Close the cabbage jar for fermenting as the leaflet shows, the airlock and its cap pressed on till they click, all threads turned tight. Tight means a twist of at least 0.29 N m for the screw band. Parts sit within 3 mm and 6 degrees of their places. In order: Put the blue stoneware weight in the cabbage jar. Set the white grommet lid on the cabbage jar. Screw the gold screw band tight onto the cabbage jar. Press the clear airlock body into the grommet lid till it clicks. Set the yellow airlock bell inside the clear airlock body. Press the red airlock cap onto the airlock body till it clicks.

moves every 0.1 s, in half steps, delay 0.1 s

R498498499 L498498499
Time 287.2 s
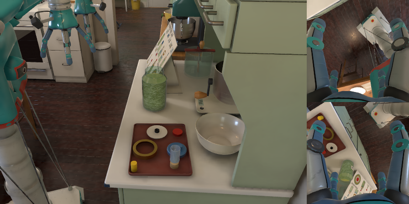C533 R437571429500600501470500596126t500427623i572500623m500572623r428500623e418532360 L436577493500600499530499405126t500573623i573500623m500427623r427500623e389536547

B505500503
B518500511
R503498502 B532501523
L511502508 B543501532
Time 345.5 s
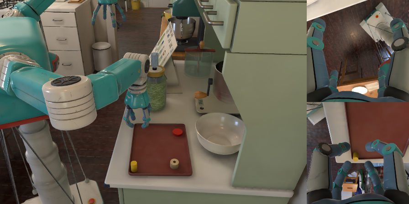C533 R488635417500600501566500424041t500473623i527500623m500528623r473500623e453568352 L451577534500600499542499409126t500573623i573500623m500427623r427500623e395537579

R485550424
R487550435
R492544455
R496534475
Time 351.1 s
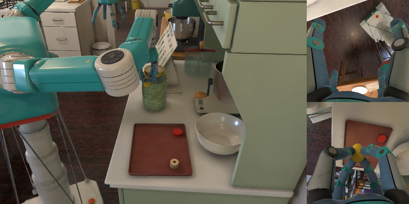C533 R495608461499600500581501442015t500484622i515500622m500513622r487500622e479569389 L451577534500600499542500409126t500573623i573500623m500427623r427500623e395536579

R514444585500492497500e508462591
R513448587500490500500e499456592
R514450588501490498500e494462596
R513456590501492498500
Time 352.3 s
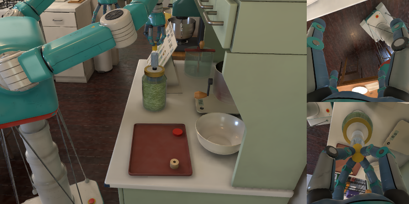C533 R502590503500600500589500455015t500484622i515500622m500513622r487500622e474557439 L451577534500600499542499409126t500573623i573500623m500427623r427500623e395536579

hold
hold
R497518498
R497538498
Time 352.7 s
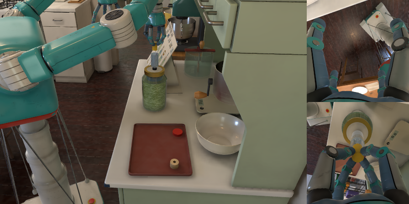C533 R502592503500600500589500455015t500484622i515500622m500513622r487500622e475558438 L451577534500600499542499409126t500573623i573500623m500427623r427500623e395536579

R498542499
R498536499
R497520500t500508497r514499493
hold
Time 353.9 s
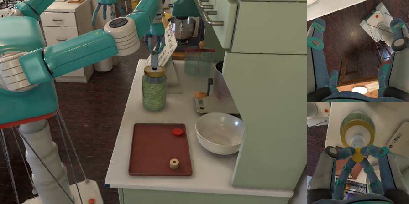C533 R502600503500600500589500454016t500484622i515500622m500513622r487500622e477562436 L451577534500600499542499409126t500573623i573500623m500427623r427500623e395536579

hold
Rt500506497i489499495m500490495r511499495
Rt500502499i496500498m500496498r504500498
Rt500499500i501500500m500501500r499500500
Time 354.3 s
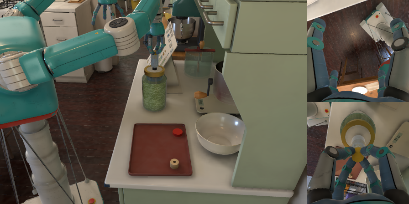C533 R502600503500600500589500454016t500484623i516500622m500513622r486500622e477562436 L451577534500600499542499409126t500573623i573500623m500427623r427500623e395536579

Rt500498500i502500500m500502500r498500500
hold
hold
hold
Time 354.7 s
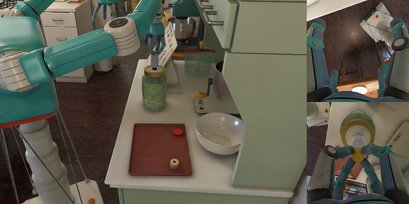C533 R502600503500600500589500454020t500482623i518500622m500515622r484500622e477562436 L451577534500600499542499409126t500573623i573500623m500427623r427500623e395536579

hold
Rt500497500i503500500m500503500r497500500
hold
Rt500497500m500505500r495500500
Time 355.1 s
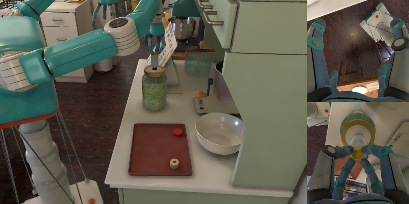C533 R502600503500600500589500454024t500480623i519500622m500517622r483500622e477562436 L451577534500600499542499409126t500573623i573500623m500427623r427500623e395536579

Ri502500501m500504501r496500501
Rt500499500i502500501m500504501r496500501
hold
Rt500499500
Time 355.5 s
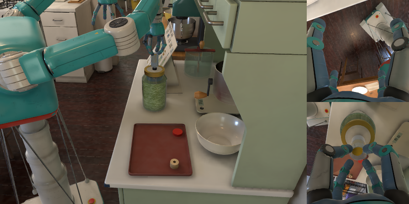C533 R502600503500600500589500454030t500478623i521500623m500521623r478500623e477562436 L451577534500600499542499409126t500573623i573500623m500427623r427500623e395536579

Ri501500500
hold
Rt500495500i505500500m500505500r495500500
R501492506t500490500i510500500m500510500r490500500
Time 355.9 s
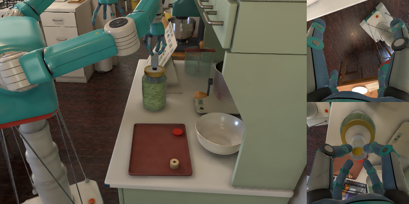C533 R502600503500600500589500454033t500477623i523500623m500523623r477500623e477562436 L451577534500600499542499409126t500573623i573500623m500427623r427500623e395536579

R504486512
R506488519
R510494521
R510498524
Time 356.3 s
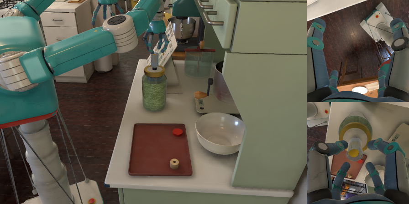C533 R503598507500600500589500454050t500468623i532500623m500531623r468500623e474561442 L451577534500600499542499409126t500573623i573500623m500427623r427500623e395536579

R510500521
R505506513
R501512506
R499508502
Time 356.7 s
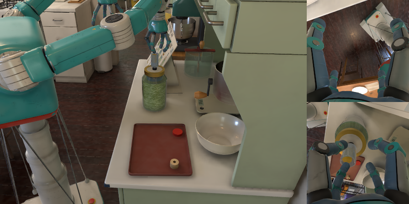C533 R505600510500600500589500454051t500468623i532500623m500532623r468500623e472562447 L451577534500600499542499409126t500573623i573500623m500427623r427500623e395536579

hold
hold
hold
hold
R498498499
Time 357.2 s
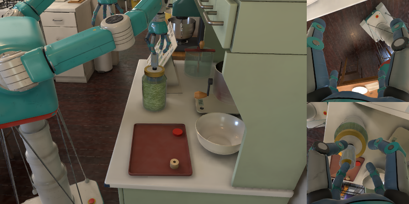C533 R505601510500600500589500454051t500468623i532500623m500532623r468500623e472562447 L451577534500600499542499409126t500573623i573500623m500427623r427500623e395536579

R498500499
hold
hold
R498500499
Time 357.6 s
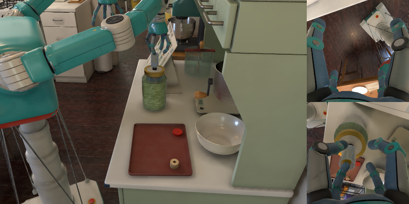C533 R505601510500600500589500454051t500468623i532500623m500532623r468500623e472563447 L451577534500600499542499409126t500573623i573500623m500427623r427500623e395536579

hold
R498496499
hold
hold
hold
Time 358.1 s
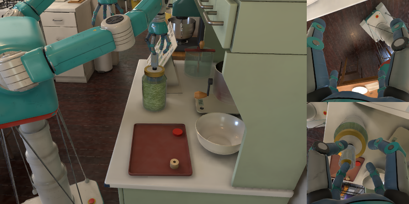C533 R505601510500600500589500454051t500468623i532500623m500532623r468500623e472563447 L451577534500600499542499409126t500573623i573500623m500427623r427500623e395536579

hold
hold
R497498500
R498500499
hold
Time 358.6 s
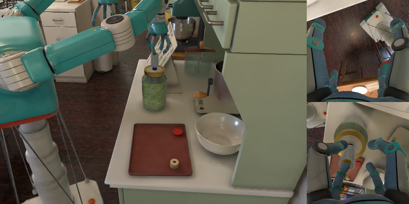C533 R505601510500600500589500454051t500468623i532500623m500532623r468500623e472563447 L451577534500600499542499409126t500573623i573500623m500427623r427500623e395536579

hold
R501500498
hold
R502498497t500500501r499500501
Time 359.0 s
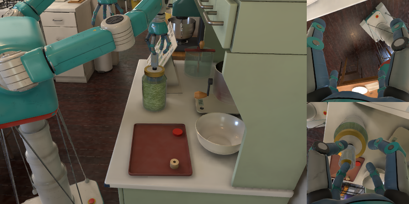C533 R505601510500600500589500454051t500468623i532500623m500532623r469500623e472563447 L451577534500600499542499409126t500573623i573500623m500427623r427500623e395536579

hold
Rr498500501
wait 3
Ri507500501
hold
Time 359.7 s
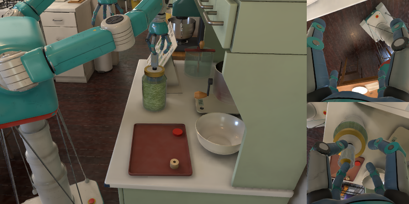C533 R506601510500600500589500454051t500468624i533500623m500532623r469500623e472563447 L451577534500600499542499409126t500573623i573500623m500427623r427500623e395536579

Ri507500501
Ri507500501
Ri507500501
Ri507500501
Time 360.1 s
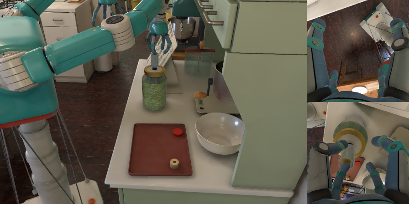C533 R506601510500600500589500454051t500468624i542500625m500532623r469500623e472563447 L451577534500600499542499409126t500573623i573500623m500427623r427500623e395536579

Ri507500500
Ri507500500
Ri507500500
Ri507500500
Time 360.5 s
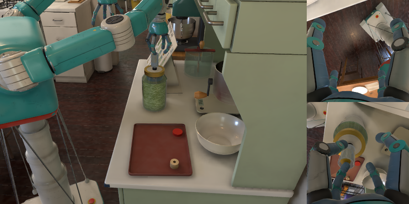C533 R506601510500600500589500454051t500468624i550500625m500532623r469500623e472563447 L451577534500600499542499409126t500573623i573500623m500427623r427500623e395536579

Ri507500500
Ri507500499
R498496499i507500499
R496482495
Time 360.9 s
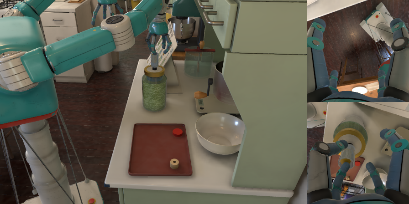C533 R506601510500600500589500454051t500468624i558500625m500532623r468500623e472563447 L451577534500600499542499409126t500573623i573500623m500427623r427500623e395536579

R492470487i504500500
R481474472i503500500
R472490456i503500500
R471498448i503500499
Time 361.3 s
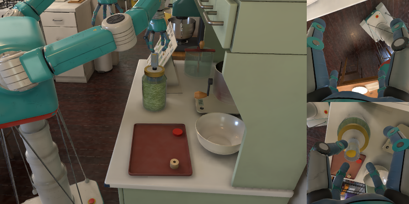C533 R503597506500600500589500454051t500468624i562500624m500532623r467500624e474561443 L451577535500600499542499409126t500573623i573500623m500427623r427500623e395536579

R471498448i503500499
R468500451
R469502454i501500500
R480512469
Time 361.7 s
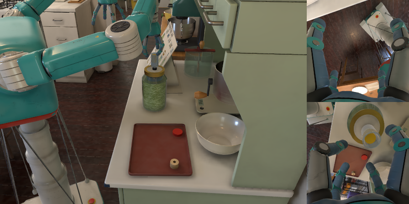C533 R496597493500600501589500454051t500468624i565500624m500532623r467500624e480562425 L451577534500600499542499409126t500573623i573500623m500427623r427500623e395536579

R491522484i501500500
R496514495
hold
Ri498500501
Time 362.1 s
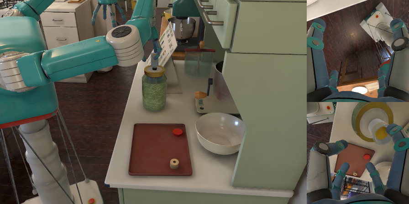C533 R495600491501600501589500454051t500468624i567500623m500532623r467500624e481564422 L451577534500600499542499409126t500573623i573500623m500427623r427500623e395536579

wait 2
R497496498
R496490492i497500501
R494490488i497500501
R490494486i500500501
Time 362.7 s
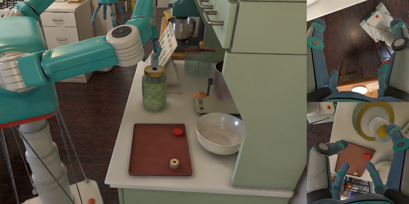C533 R495599490500600501589500454051t500468624i565500624m500532623r467500624e481564420 L451577534500600499542499409126t500573623i573500623m500427623r427500623e395536579

R491498484i502500500
R493500485i503500499e500494486
Ri504500499
hold
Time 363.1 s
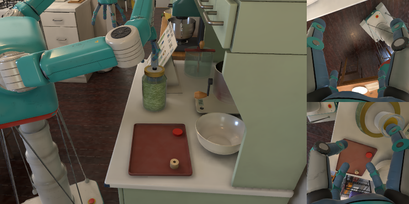C533 R494599487500600500589500454051t500468624i567500624m500532623r467500624e481563418 L451577534500600499542499409126t500573623i573500623m500427623r427500623e395536579

hold
Ri502500499
Ri502500499
R500500500
R502504501i501500500
R500504500
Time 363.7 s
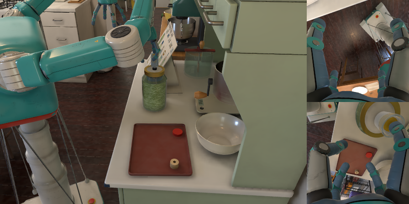C533 R494600487500600500589500454051t500468624i571500623m500532623r467500624e481563418 L451577534500600499542499409126t500573623i573500623m500427623r427500623e395536579

R498504499
Ri501500500
R498500499
hold
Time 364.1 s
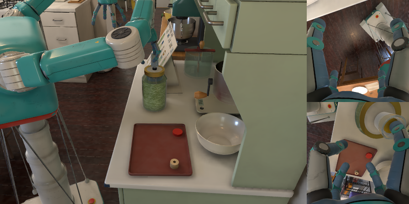C533 R494601488500600500589500454051t500468624i572500623m500532623r467500624e481564418 L451577534500600499542499409126t500573623i573500623m500427623r427500623e395536579

R501498498
hold
R501498498i499500501
R500498497
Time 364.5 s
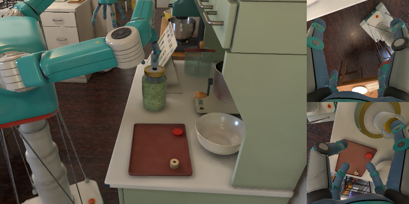C533 R494601488500600500589500454051t500468624i573500623m500532623r467500624e481564418 L451577534500600499542499409126t500573623i573500623m500427623r427500623e395536579

R500498497
Ri501500500
hold
Ri503500499
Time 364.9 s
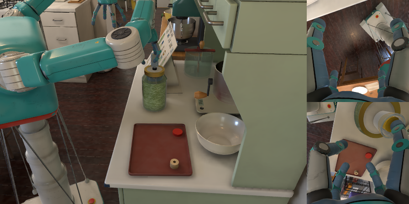C533 R495601487500600501589500454051t500468624i574500623m500532623r467500624e481564417 L451577534500600499542499409126t500573623i573500623m500427623r427500623e395536579

Ri503500498
hold
R498496499
Ri499500500
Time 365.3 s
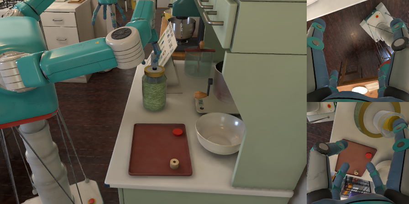C533 R495601487500600500589500454051t500468624i576500622m500532623r467500624e481564417 L451577534500600499542499409126t500573623i573500623m500427623r427500623e395536579

Ri498500501
R497496498
hold
R496498495
